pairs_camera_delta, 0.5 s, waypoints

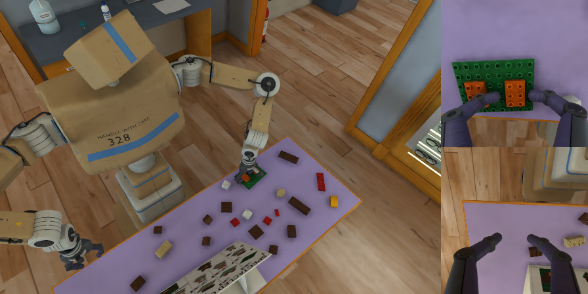R -449 388 946, -2 60 80, 80 -47 37, 43, tips 0 -30 146, 0 30 147. L 117 144 1306, -2 60 80, -72 55 -42, 43, tips 0 30 130, 0 -30 130. Base. Camera 1861, 2 -60 -80

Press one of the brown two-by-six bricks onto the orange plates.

R: position x=+0 y=+0 z=+0 rotation rx=+0.0 ry=+0.1 rz=-0.1 grip=+1 thumb thumb_x=+0 thumb_y=+0 thumb_z=+0 index index_x=+0 index_y=+0 index_z=+0 | L: position x=+1 y=-24 z=-33 rotation rx=-0.1 ry=-0.1 rz=+0.0 grip=+1 thumb thumb_x=+0 thumb_y=+0 thumb_z=+0 index index_x=+0 index_y=+0 index_z=+0 | base forward=+0 left=+0 turn_left=+0.0
